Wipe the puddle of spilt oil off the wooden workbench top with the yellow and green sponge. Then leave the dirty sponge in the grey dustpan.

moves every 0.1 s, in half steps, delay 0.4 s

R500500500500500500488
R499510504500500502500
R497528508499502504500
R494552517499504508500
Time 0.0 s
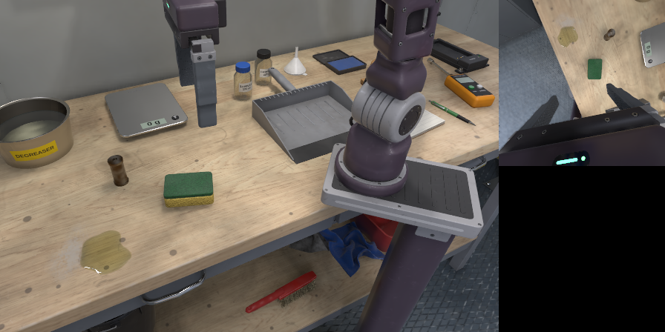C541 R482573370500600500466500594110e543497372

R493574523497506510500
R492586529498506514500
R490592532496508517500
R490588530495510521500
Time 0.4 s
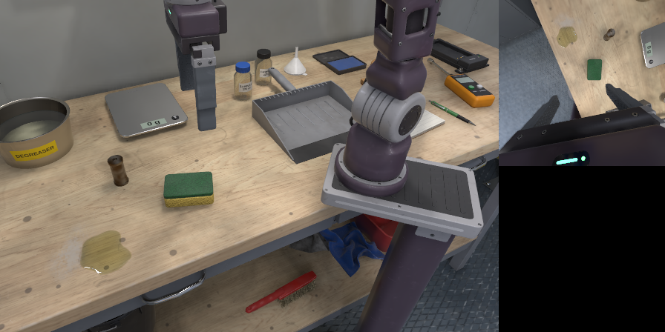C541 R481578371498600499468500595098e543497372

R487582528493514527500
R487576526494516533500
R487574524494518535500
R487568524494516531500
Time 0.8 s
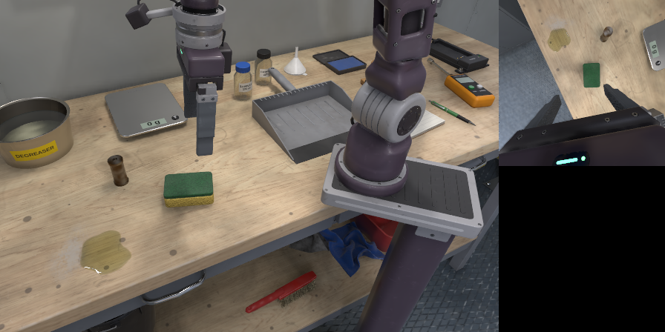C541 R480593376490599497472500596098e542497371

R489556524495514527500
R494540519496512519500
R500520512499506510500
hold
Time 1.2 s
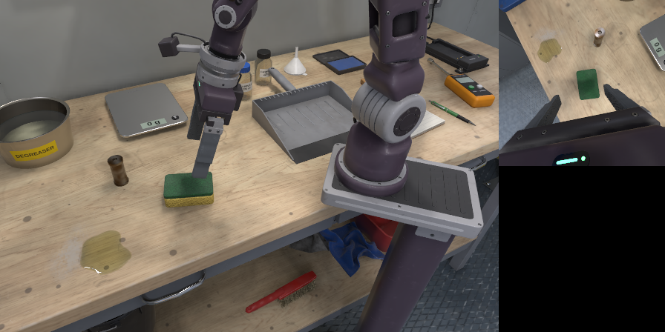C541 R477610381467594494483500599098e535499372

hold
hold
R494520499
R488542500
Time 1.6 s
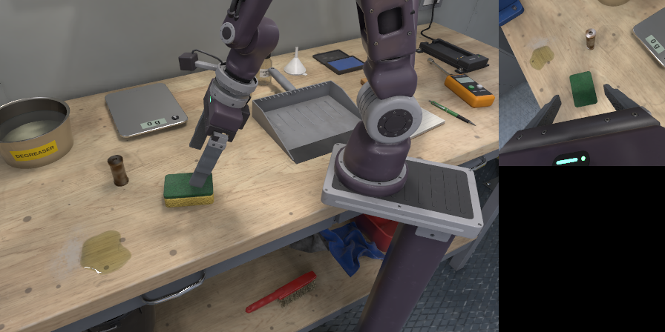C541 R476615384458591495488500599098e530500379

R484558500
R484560498500500500477
R483552496
R485542496498500500500
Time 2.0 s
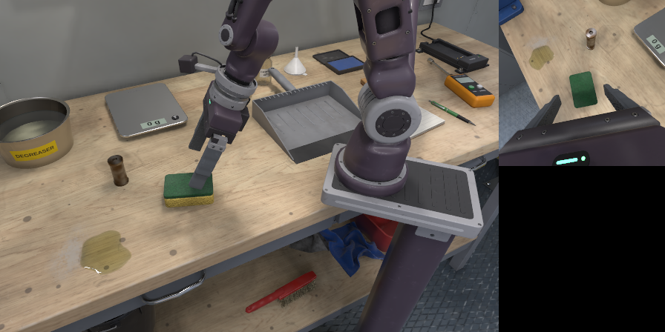C541 R475619383459591495488500599098e526501382

R492524499
R498510500
R500502500
R500500500500500500469
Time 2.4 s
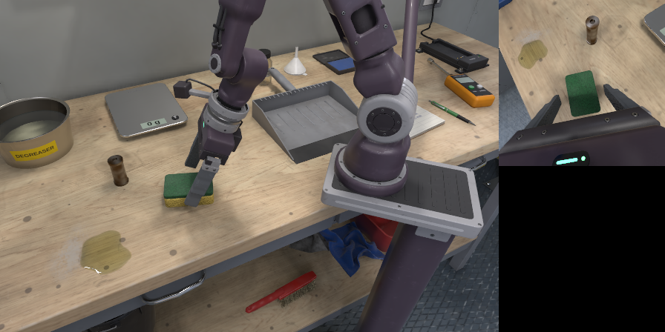C541 R472629383459591495488500599081e513509394

hold
hold
hold
hold
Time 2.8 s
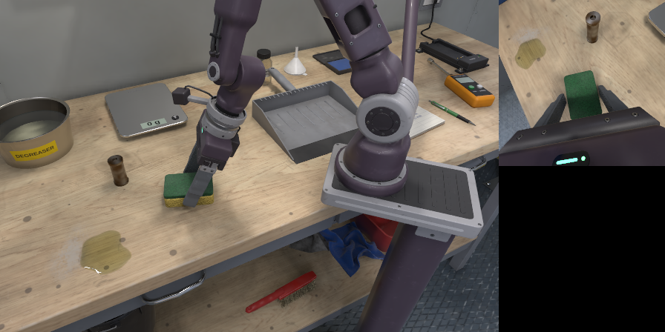C541 R472630383459591495488500599055e512510396

hold
R493480491500494500500
R481458480502488500500
R462442458500482500500
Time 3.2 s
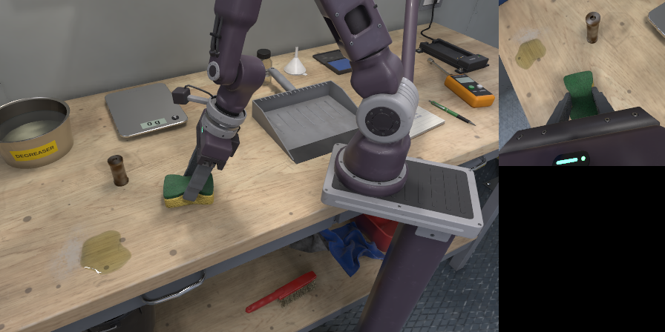C541 R472630383459591495488500599046e512510395

R446440440500478500500
R432454424500476500500
R425476415500474500500
R425504417500476502500
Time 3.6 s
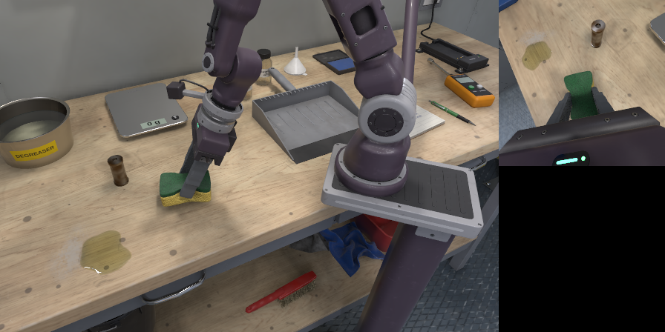C541 R468624380459591492481500598045e517506384

R430522422500480502500
R444540437500486502500
R456554451
R470556470
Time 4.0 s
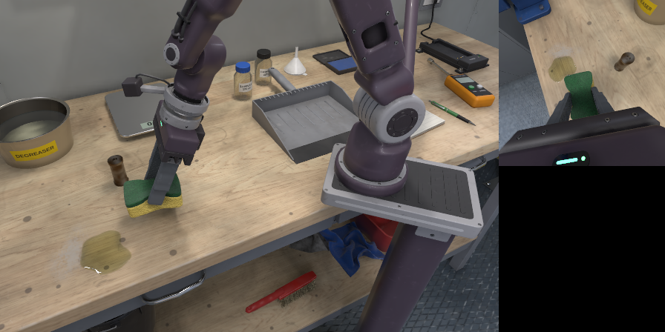C541 R455618364462591486465500594045e515507366

R481552480
R491534491
R496516497
hold
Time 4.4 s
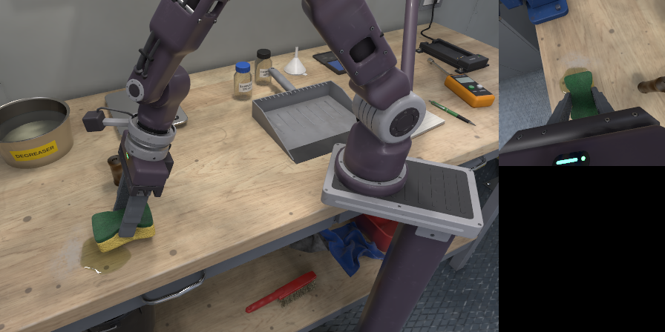C541 R446627354463591483459500591045e505516360

hold
R491504509
R480504519
R463504527e478514519
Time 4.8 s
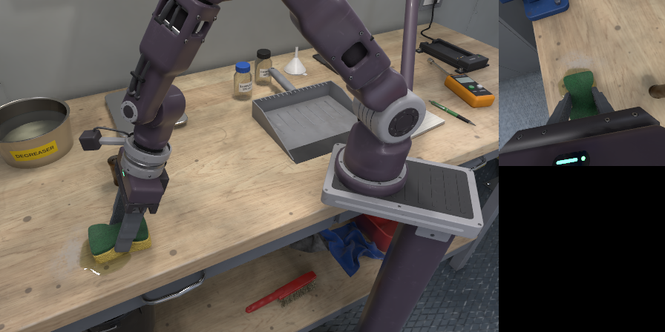C541 R445631353462591483460500591046e502518360

R453506524e475520513
R446504505
R451504480
R468504456
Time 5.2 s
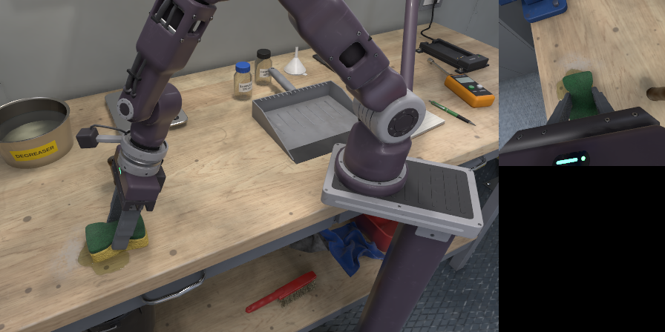C541 R442631355462591483459500591046e500519362

R485504443
R504504439
R519504439
R533506445
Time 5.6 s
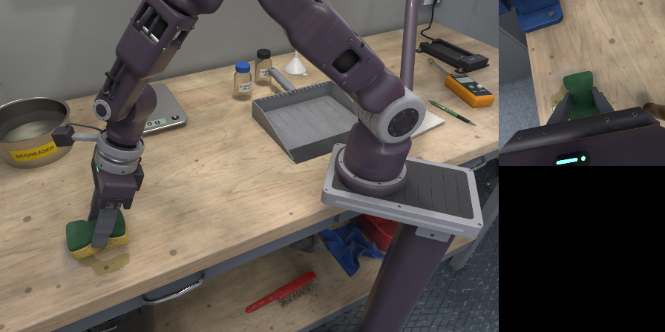C541 R433631353462591483459500591046e497523358

R543504454
R553504473
R558504495
R549506522
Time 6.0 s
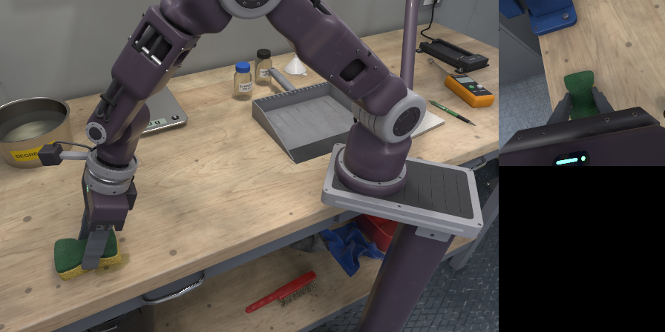C541 R435631342461591484460499592046e501524349

R534506546
R514506563
R497506569
R478504567
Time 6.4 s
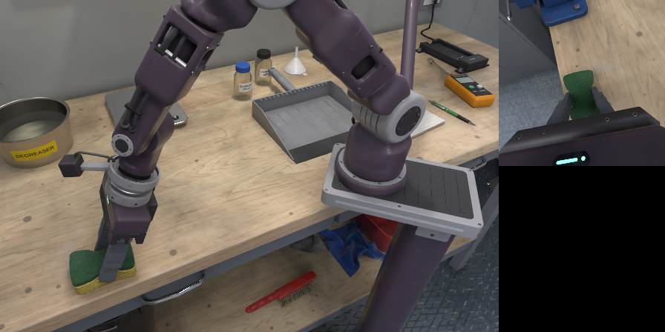C541 R445631340461591483460499591046e505519349

R463504561
R447504543
R438506520
R446504485
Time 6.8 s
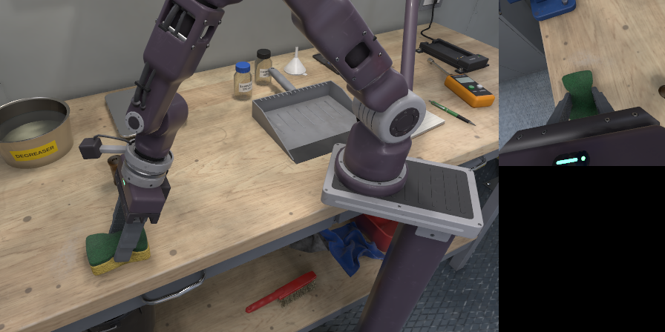C541 R445631351462591483459500591046e502518361

R464504454
R488504435
R509504428
R532504431
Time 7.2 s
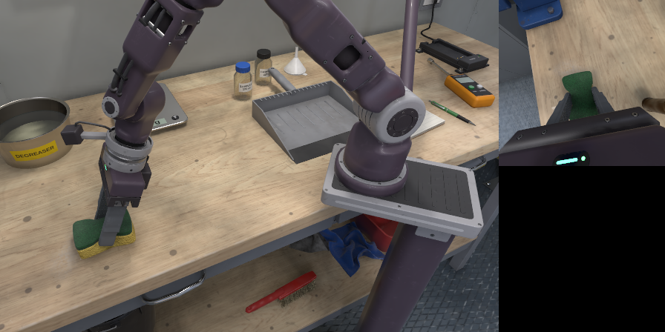C541 R435631355462591483459500591046e497522360

R547504444
R559506472
R563506500
R551506534
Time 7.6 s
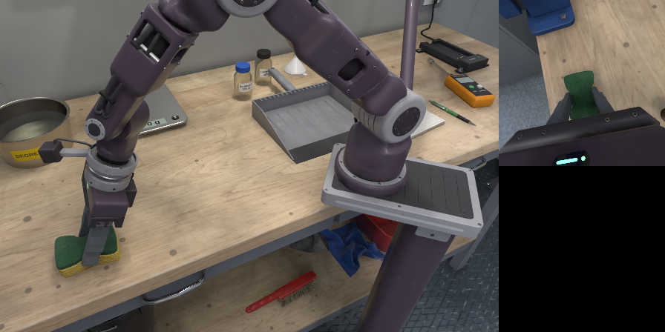C541 R435631343462591484460500592046e500524349

R529504557
R503504572
R481506573
R461506561
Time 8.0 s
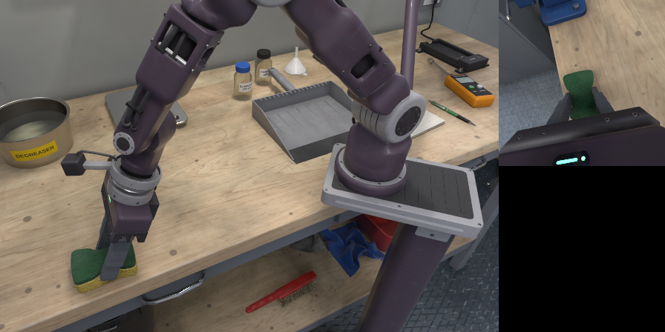C541 R445631341461590483460499591046e505519351

R449504543e473520524
R451504508
R463504474
R486504453
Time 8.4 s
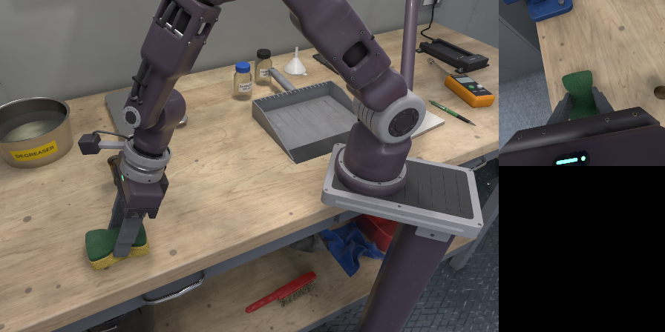C541 R444631352462591483459500591046e502518360

R508504453
R523504471
R523504491
R516504500
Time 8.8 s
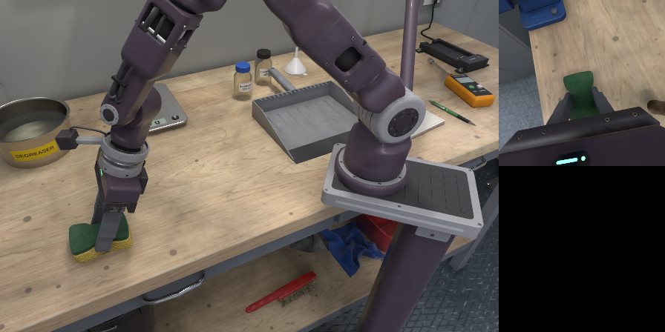C541 R436631351462591483460500591046e499522358

hold
hold
hold
R509482511500506498500
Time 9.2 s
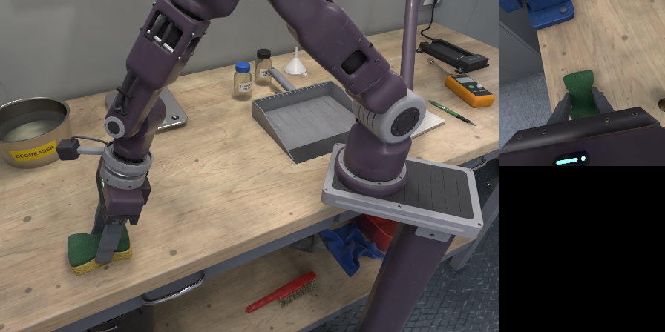C541 R439631348461591483460500592046e501521356

R515456520500512498500
R522426533500518498500
R528410545500522498500
R540410561500528498500
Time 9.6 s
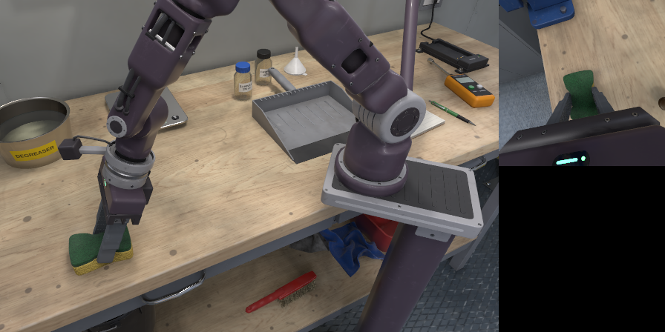C541 R440630348462591484460500592045e502520355

R550426576500530498500
R560454591500530498500
R565476601502528498500
R570492606502526498500
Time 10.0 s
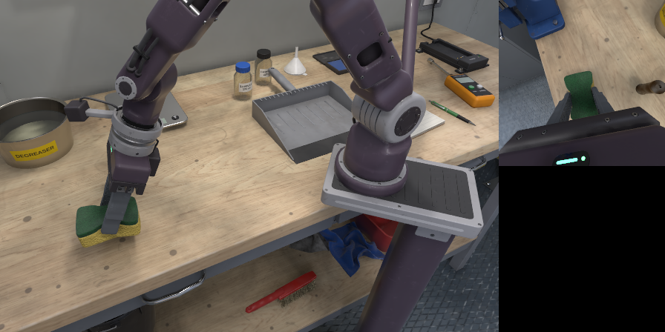C541 R445614356460591489473500596045e514510355

R570498608502526498500
R570502608500526498500
R572502608502526498500
R574504608502526498500
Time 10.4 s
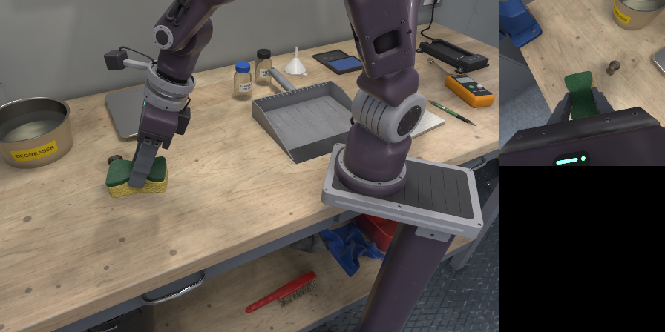C541 R457608374459591496491501600045e525503361

R576504605502526498500
R578504605502528498500
R581502599501528496500
R587504596501528496500
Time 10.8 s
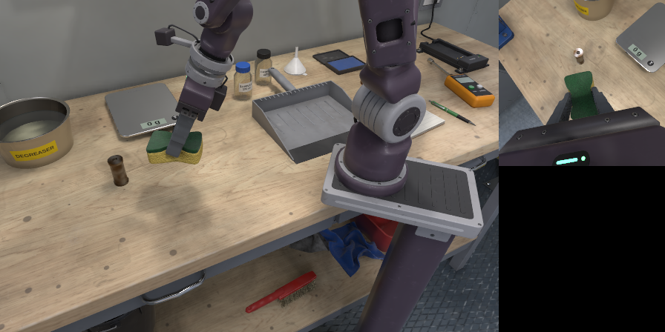C541 R470608394459591502508501600045e531500371

R590504591502526498500
R596504589502526498500
R599504584502526498500
R603504578501526496500
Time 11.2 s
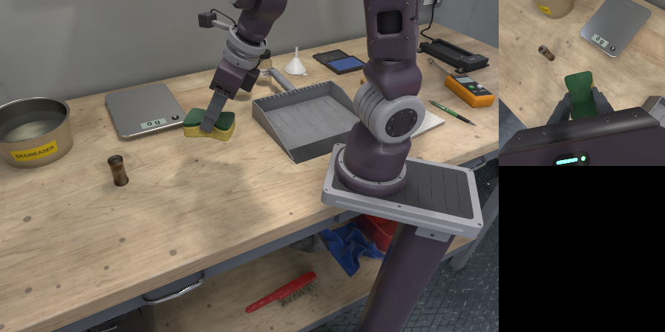C541 R485607412461592509525501597045e537498378

R606504575501528496500
R610504571501528496500
R609506569501528496500
R609510567501526496500
